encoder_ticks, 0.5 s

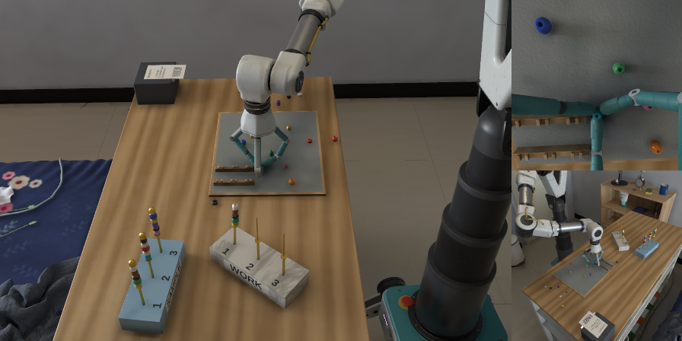R joints 52 49 -85 110 58 -77 -77, 476 -208 792, -1 0 -100, -77 64 1, 8, tips 0 -10 168, 10 5 167, -9 5 168. Torso joints 461. Base. Camera 552 836 1729, -4 -75 -66, -100 9 -4
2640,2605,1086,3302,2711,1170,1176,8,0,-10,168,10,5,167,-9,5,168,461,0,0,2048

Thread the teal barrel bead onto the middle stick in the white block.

2695,2586,1112,3366,2760,1086,1206,0,0,-8,167,8,4,166,-7,4,166,460,0,0,2048
